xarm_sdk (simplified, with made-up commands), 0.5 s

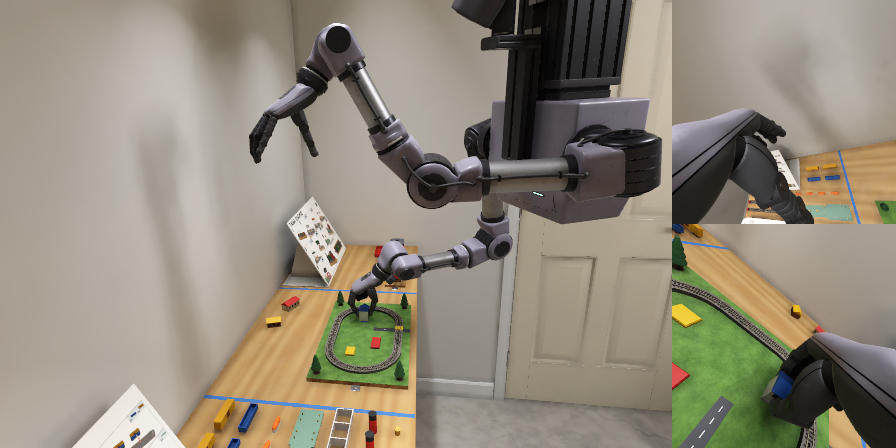R 377 -350 904, -1 0 -100, 93 -38 0, 23, tips 15 26 124, 22 65 125, 5 64 125, -12 42 56, -28 39 51. L 623 -33 1485, 0 0 -100, -100 0 0, 96, tips 15 12 123, 26 -105 124, 5 -106 125, -16 -106 122, -40 -102 103. Base. Camera 721 843 1606, -21 -93 -30, -97 23 -5
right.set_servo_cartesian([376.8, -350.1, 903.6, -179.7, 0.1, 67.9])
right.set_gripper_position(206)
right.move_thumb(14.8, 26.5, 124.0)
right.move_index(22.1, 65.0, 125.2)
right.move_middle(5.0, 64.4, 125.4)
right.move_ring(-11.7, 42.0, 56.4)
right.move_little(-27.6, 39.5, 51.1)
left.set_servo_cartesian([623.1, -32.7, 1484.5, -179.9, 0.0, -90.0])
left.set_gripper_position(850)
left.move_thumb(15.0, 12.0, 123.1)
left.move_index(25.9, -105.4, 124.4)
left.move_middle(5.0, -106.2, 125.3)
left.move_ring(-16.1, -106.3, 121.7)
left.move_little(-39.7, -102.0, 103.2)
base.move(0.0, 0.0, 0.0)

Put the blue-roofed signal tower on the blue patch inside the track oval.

right.set_servo_cartesian([377.3, -349.8, 896.8, -179.7, 0.1, 67.9])
right.set_gripper_position(72)
right.move_thumb(16.0, 40.8, 120.2)
right.move_index(21.2, 57.9, 123.3)
right.move_middle(5.0, 57.2, 122.4)
right.move_ring(-11.6, 42.0, 56.4)
right.move_little(-27.4, 39.6, 51.0)
